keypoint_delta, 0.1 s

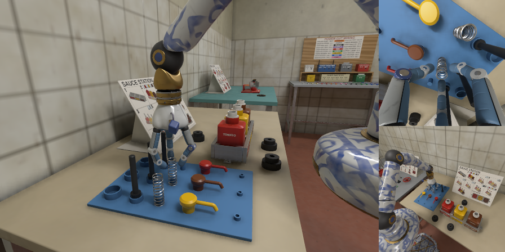R -49 234 483, 0 100 1, -94 0 34, 36, tips 0 -26 146, 23 13 147, -22 13 147. Base. Camera 314, 0 29 96, 100 2 0

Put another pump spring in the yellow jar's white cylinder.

R500500500496499502505499499t500501500i499500500m501499500 B500500500
